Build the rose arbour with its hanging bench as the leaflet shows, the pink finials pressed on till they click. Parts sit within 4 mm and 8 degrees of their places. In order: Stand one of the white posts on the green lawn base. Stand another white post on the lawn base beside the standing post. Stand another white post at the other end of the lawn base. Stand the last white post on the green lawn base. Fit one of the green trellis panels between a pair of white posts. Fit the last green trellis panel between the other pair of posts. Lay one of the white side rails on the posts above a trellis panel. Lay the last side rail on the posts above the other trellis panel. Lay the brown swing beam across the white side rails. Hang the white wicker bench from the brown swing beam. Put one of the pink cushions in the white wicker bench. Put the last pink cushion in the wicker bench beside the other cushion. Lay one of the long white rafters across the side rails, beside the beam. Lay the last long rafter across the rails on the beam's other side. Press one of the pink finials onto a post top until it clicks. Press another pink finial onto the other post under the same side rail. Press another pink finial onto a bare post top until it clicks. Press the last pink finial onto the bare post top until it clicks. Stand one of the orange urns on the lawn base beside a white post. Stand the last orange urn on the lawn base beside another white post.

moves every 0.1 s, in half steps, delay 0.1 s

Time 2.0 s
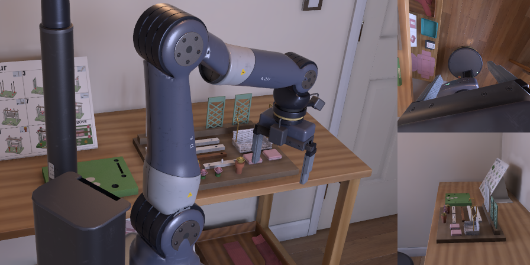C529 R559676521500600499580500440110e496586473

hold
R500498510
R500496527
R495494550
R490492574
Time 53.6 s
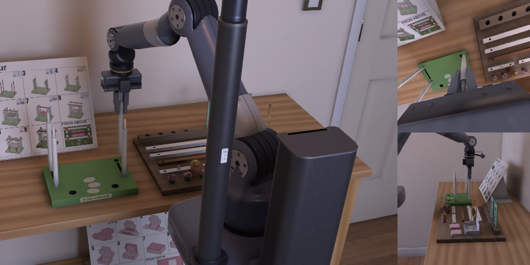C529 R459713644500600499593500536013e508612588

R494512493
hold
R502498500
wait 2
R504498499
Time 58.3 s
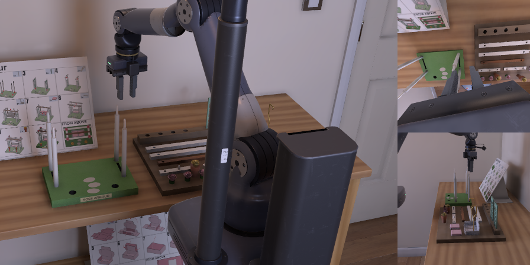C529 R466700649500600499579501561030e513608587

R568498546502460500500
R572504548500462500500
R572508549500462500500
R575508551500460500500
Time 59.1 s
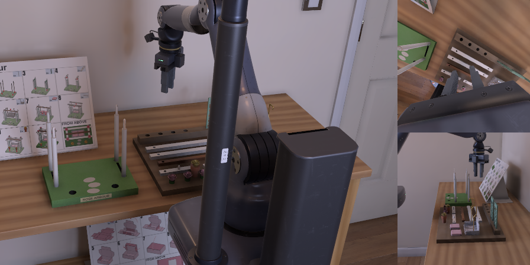C529 R495702670500600499536501593030e524610596

R572508549502462498500
R572508549502462500500
R574508549500462500500
R575510551500462500500
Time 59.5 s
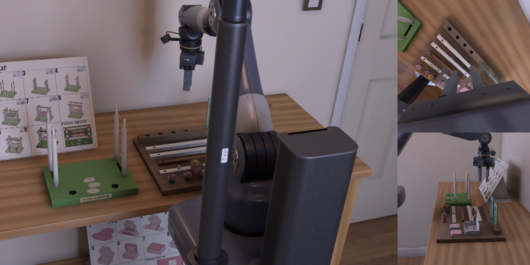C529 R511705681501600499508501600030e530615603

R573510551502462500500
R573510551502462500500
R570514548502464500500
R562520541500466500500
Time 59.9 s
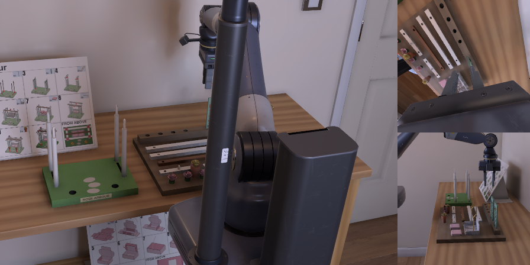C529 R529708693501600499477501597030e539624613

R545524529500476500500
R526524517502486500500
R510514506502494500500
hold
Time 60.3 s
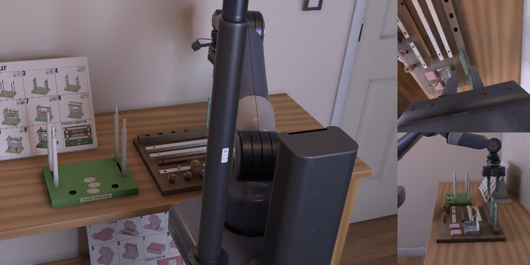C529 R535713698501600499464501593030e542629616

hold
hold
hold
hold
R500498498
hold
R500498498
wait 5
R502512498
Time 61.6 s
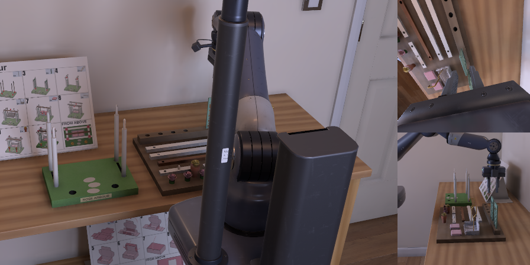C529 R535713698501600499464501593030e542629617

R502528498
R500540498
R500542498498500500500
R502536498
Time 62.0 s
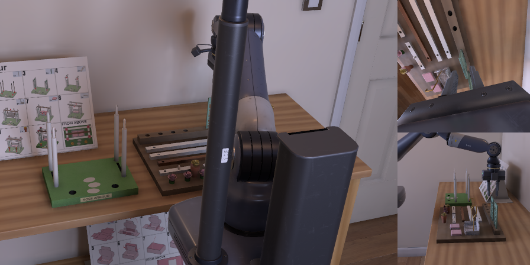C529 R535719698501600499464501593030e542633618

R502524498
R502512498
hold
hold
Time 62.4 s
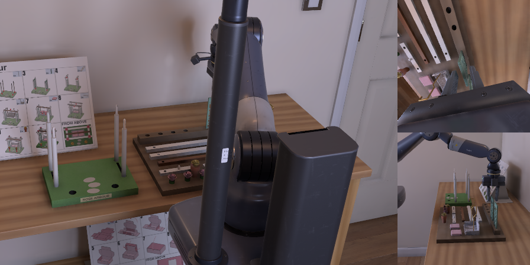C529 R535724698501600498464502593030e542634619

R500498498500500500470
hold
hold
hold
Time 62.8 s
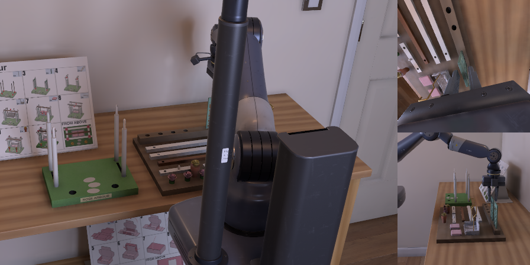C529 R535724698501600498464502593019e542634619

hold
hold
hold
hold
R502474498
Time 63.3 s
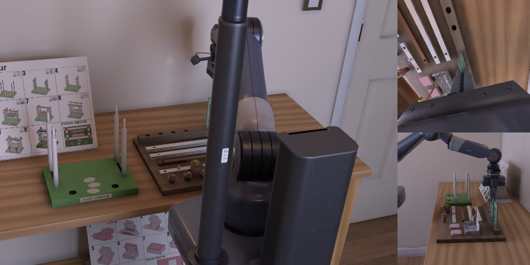C529 R535724698501600498464502593005e542634619

R502448498
R502424498
R497420497
R479432488500512500500
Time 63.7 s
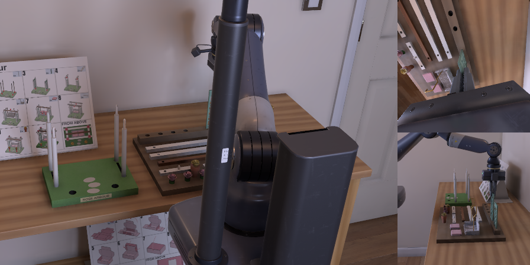C529 R535712698501600499464502593005e542629616

R456458477500524500500
R429480465500532500500
R408494455500534500500
R401502452500534500500
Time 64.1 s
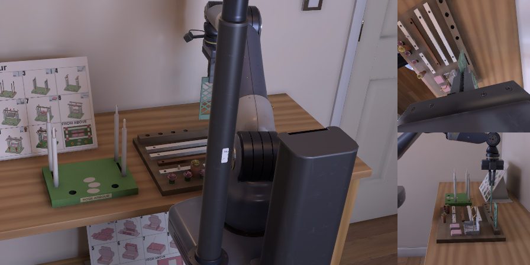C529 R523705692501600499482502598005e535623611

R401506452500534500500
R399508451500536500500
R399506451500536502500
R397506451500536502500
